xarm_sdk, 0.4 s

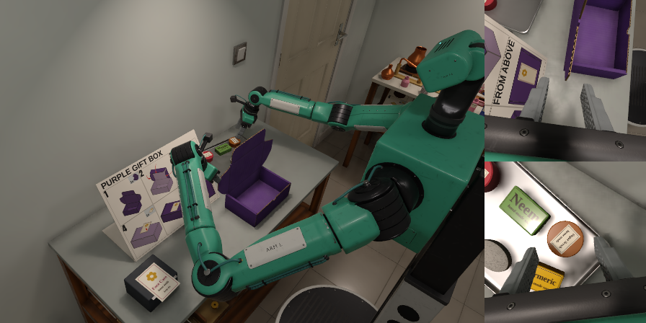R 822 -230 82, 27 22 -94, 64 -77 0, 69. L 606 197 224, 1 -59 -81, -100 0 -1, 40. Base. Camera 16 889 1082, 43 -63 -65, -78 -62 9
right.set_servo_cartesian([822.1, -229.7, 81.7, -180.0, -20.3, 39.9])
right.set_gripper_position(534)
left.set_servo_cartesian([606.2, 196.5, 223.8, -179.3, -36.1, -90.6])
left.set_gripper_position(309)
base.move(0.0, 0.0, 0.0)

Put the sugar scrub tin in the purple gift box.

right.set_servo_cartesian([827.5, -223.7, 53.4, -180.0, -20.2, 39.7])
left.set_servo_cartesian([606.0, 196.4, 223.9, -179.3, -36.1, -90.6])
base.move(-0.1, 0.0, 0.0)
